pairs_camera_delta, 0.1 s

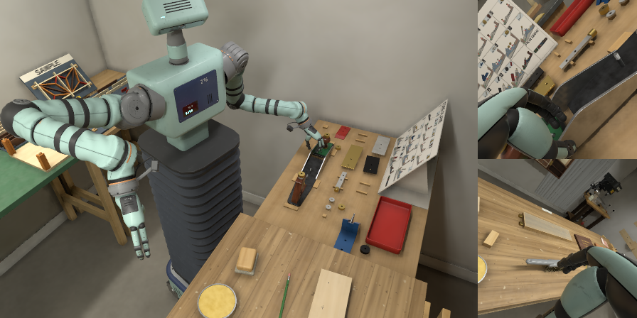R -222 182 837, 5 77 63, 28 60 -75, 81, tips 13 -10 103, 18 89 104, 3 90 105. L 343 -48 1662, 4 77 63, -88 -27 39, 25, tips 12 -21 104, 20 -59 105, 5 -59 105. Base. Camera 1081, -5 -77 -63

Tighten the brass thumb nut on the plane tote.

R: position x=+0 y=+0 z=+0 | L: position x=+3 y=+10 z=+6 grip=+1 thumb thumb_x=+0 thumb_y=+0 thumb_z=+0 index index_x=+0 index_y=+0 index_z=+0 middle middle_x=+0 middle_y=+0 middle_z=+0
